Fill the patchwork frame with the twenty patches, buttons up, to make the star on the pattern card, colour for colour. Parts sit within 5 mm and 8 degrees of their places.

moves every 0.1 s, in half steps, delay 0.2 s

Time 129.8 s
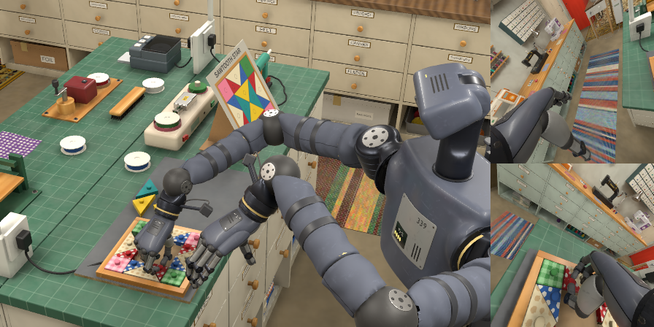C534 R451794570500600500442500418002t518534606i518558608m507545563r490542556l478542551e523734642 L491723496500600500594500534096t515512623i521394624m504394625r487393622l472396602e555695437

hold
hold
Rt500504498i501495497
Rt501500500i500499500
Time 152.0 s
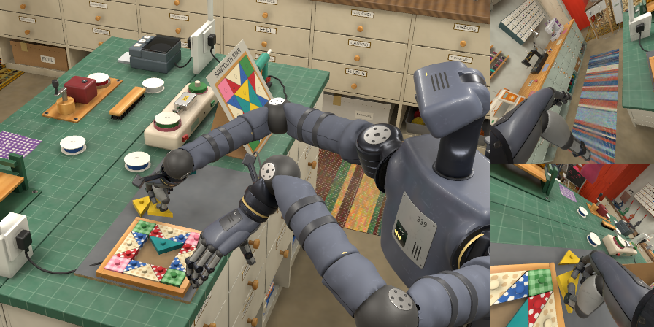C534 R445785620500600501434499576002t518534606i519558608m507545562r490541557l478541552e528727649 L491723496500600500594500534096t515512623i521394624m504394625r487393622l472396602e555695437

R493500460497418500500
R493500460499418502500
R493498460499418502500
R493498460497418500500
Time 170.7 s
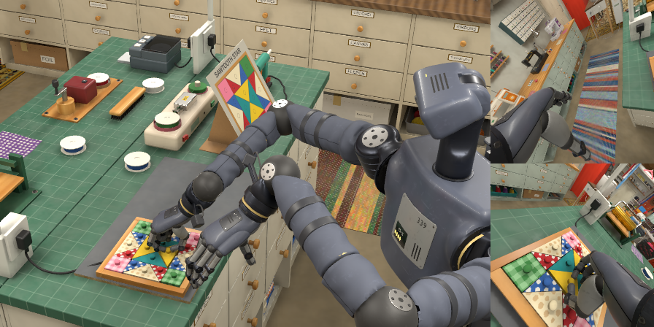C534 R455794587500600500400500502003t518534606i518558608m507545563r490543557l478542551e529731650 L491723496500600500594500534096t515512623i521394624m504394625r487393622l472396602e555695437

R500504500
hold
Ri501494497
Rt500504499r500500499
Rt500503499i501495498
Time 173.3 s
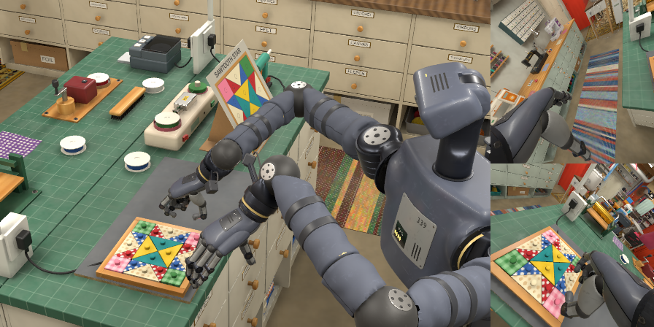C534 R469771600500600500402500518025t517519607i517575608m506544573r490542563l478539558e545719661 L491723496500600500594500534096t515512623i521394624m504394625r487393622l472396602e555695437

R549448544501516498500
R537462535500512500500r500499501
R523478522500508500500
R512490511r500499501
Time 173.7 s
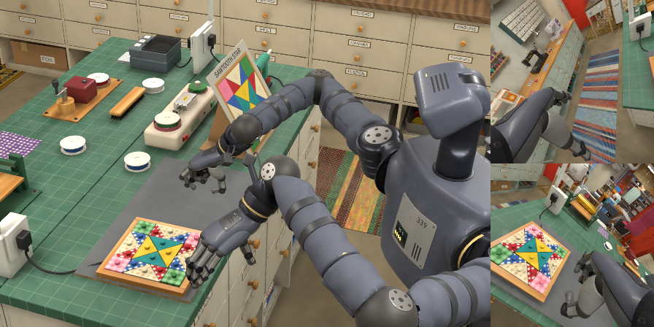C534 R480759610500600500405500530025t517519606i517575608m506544574r490541565l478539559e557714666 L491723496500600500594500534096t515512623i521394624m504394625r487393622l472396602e555695437

hold
hold
hold
hold
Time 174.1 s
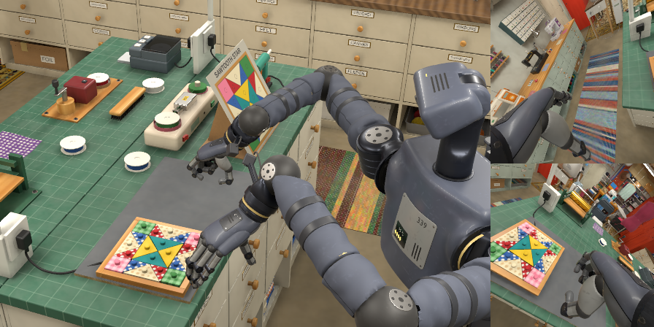C534 R482757613499600500405499532025t517519606i517575608m506544574r490540566l478539559e559714667 L491723496500600500594500534096t515512623i521394624m504394625r487393622l472396602e555695437

hold
hold
hold
hold
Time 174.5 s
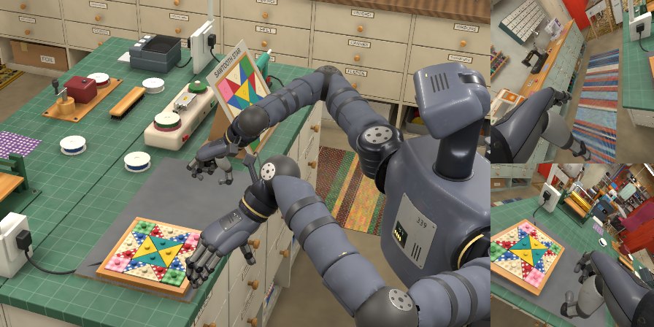C534 R482757613499600500405500532025t517519606i517575608m506544574r490540566l478539559e559714666 L491723496500600500594500534096t515512623i521394624m504394625r487393622l472396602e555695437

hold
hold
hold
hold
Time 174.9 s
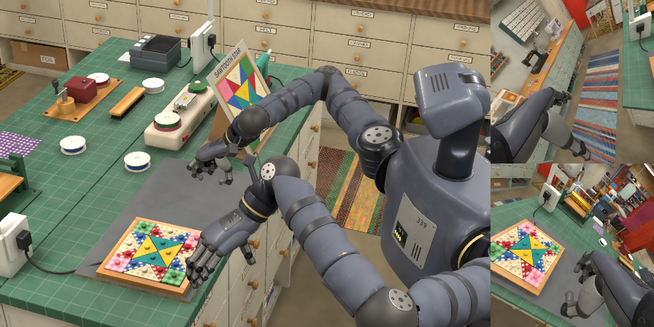C534 R482757613500600500405500532025t517519606i517575608m506544574r490540566l478539559e559714666 L491723496500600500594500534096t515512623i521394624m504394625r487393622l472396602e555695437

done
